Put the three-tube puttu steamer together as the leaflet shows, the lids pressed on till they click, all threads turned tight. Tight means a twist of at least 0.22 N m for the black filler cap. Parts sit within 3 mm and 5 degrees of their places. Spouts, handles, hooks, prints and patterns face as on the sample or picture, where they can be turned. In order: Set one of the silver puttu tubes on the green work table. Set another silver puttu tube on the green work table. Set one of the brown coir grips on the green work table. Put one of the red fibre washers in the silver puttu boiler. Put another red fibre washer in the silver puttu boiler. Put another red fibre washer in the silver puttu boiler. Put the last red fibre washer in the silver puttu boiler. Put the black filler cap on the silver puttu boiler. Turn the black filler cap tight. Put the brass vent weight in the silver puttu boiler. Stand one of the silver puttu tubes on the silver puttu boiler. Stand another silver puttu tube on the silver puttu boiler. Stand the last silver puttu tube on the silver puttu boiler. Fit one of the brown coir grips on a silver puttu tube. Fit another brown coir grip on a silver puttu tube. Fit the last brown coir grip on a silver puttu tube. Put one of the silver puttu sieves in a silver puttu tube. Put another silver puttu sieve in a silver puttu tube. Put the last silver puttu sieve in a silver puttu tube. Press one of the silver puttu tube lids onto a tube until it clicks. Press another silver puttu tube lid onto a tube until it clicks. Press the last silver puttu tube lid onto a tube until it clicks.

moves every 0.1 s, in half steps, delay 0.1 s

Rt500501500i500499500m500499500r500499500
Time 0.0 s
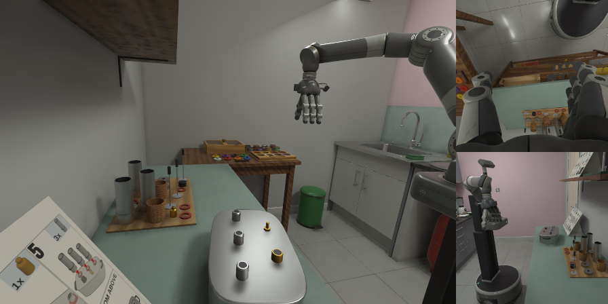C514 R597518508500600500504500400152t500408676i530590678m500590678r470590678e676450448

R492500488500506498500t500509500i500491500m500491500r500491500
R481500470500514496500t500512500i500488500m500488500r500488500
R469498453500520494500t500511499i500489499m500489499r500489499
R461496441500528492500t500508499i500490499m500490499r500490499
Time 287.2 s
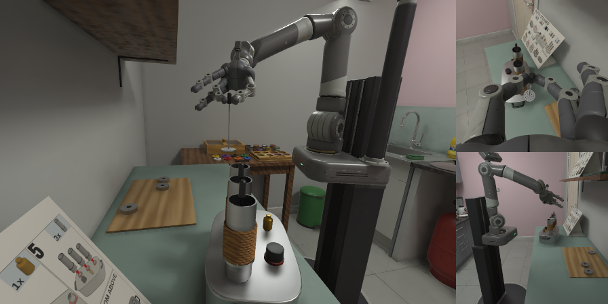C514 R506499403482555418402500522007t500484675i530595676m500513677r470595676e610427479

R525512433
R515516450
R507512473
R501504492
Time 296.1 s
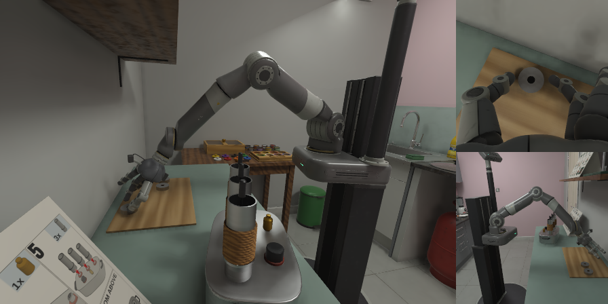C514 R418595428448580470448498585068t500453676i530625657m500545678r470624657e529477436

R502512500
R500510500
R500510500
R500508502
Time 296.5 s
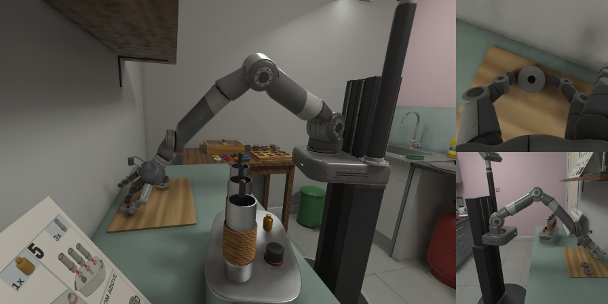C514 R418597428448580470448497585068t500453676i530625657m500545678r470624657e529478436

R500506502
R500506500
R500506500
hold
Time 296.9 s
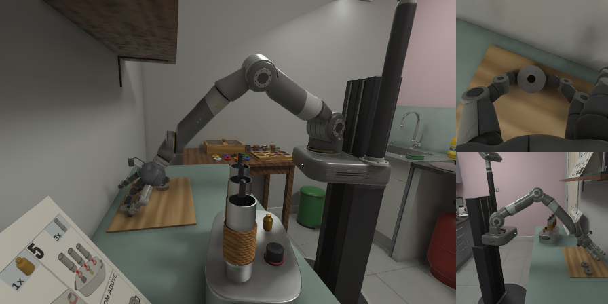C514 R418598428448580470448498585068t500453676i530625657m500545678r470624657e528479436

R500506500500500500500
hold
Rm500492500
Rt500513500
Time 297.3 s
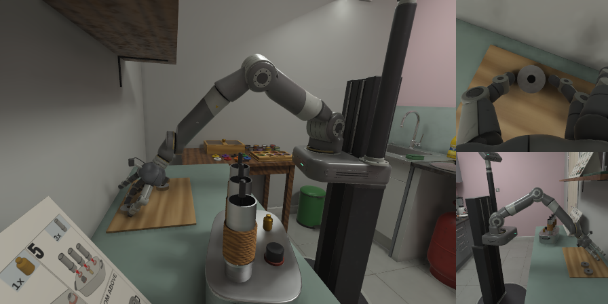C514 R418598428448579469448499585068t500453676i530625657m500544678r470624657e528479437

hold
hold
Rt500508500
Rm500498500
Rm500496501
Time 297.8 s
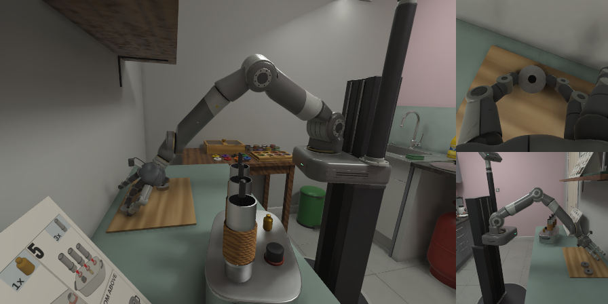C514 R418598428448579469448499585054t500461676i530625657m500538678r470624657e528479437

Rm500495500
Rm500493500
Rm500493499
Rm500492498
Rm500492497
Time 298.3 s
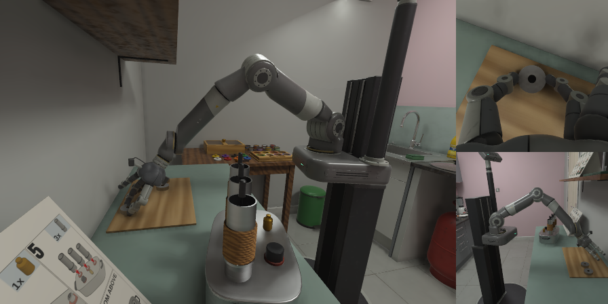C514 R418598428448579469448499585052t500461676i530625657m500537679r470624657e528479437

hold
R500504502m500493497
R500496502
R500482502m500494498
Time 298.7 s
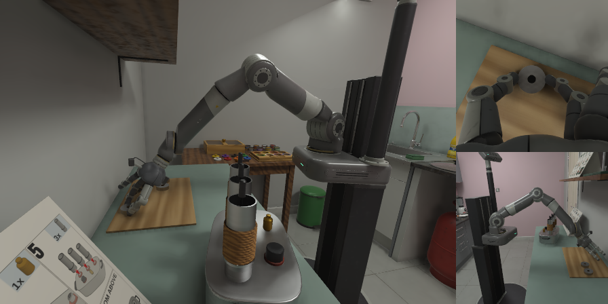C514 R418598428448579469448499585052t500461677i530625657m500536677r470624657e528478437

R500462500m500494499
R500448500m500494500
R500444500m500494501e521474490
R500450500m500493502
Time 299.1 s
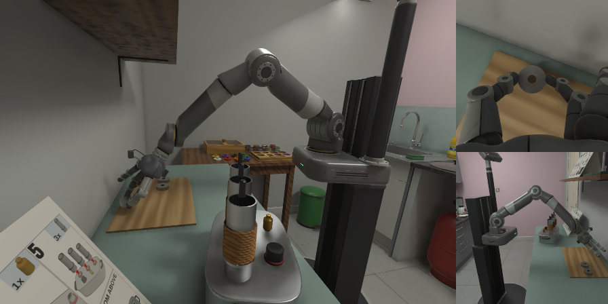C514 R418589428447580470448498585052t500462677i530625657m500537678r470624657e531474437

R500470498
Rm500492500
R498500500
hold
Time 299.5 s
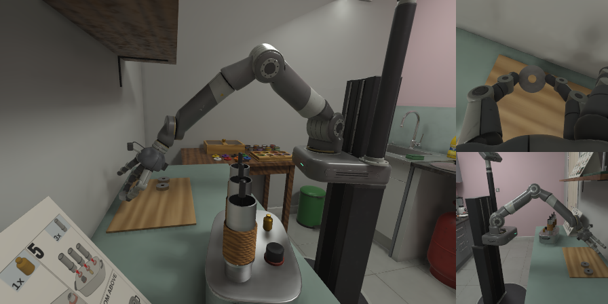C514 R418584428448580470448498585052t500462677i530625657m500537680r470624657e533471435

R504496500
R518484500500496500500
R534468499500490500500
R550454499498486500500
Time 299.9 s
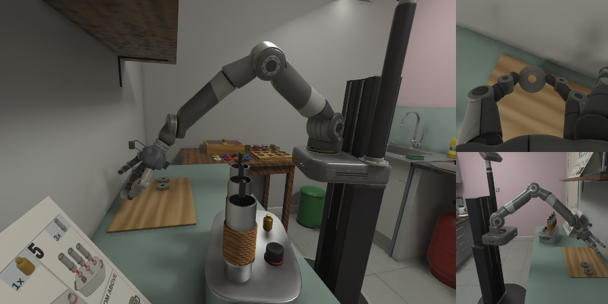C514 R421581428448580469446498584052t500462677i530625657m500537680r470624657e535469436

R558444496498484502500
R566436493498480502500
R571428487498476500500
R568424479498474500500
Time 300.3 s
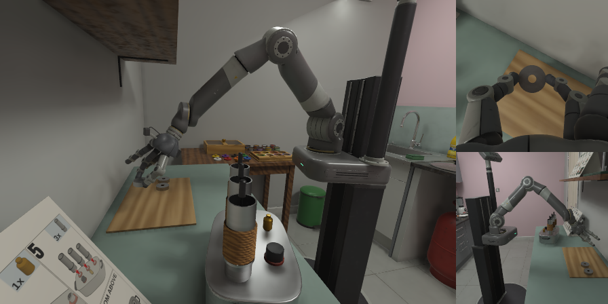C514 R434568427451578461435498576052t500462677i530625657m500537680r470624657e544456441

R563422472498472500500
R558422462498472500500
R554424452498472500500
R548428441496470500500
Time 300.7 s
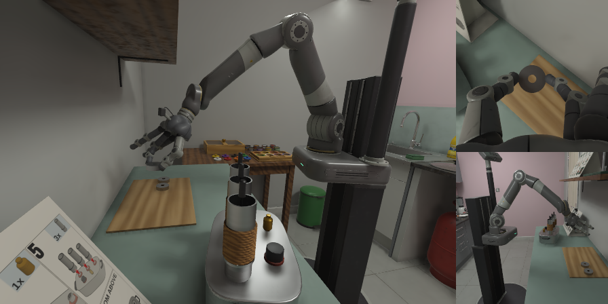C514 R448551419459577451421497561052t500462677i530625657m500537680r470624657e557444447

R544432433496470500500e534482503
R543438429498472500500
R549444427498474500500
R557448428496474500500
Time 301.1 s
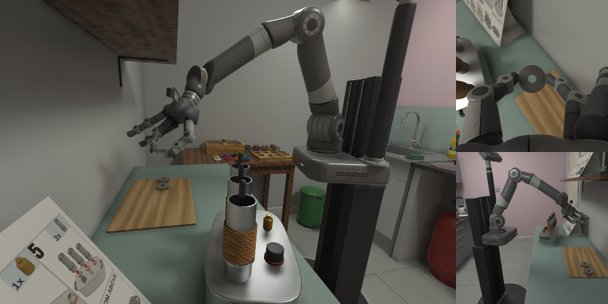C514 R459536404470575442410497543052t500462677i530625657m500537680r470624657e566438449

R561452432496476500500
R568458433496478498500
R574462432498480498500
R576466436498488500500
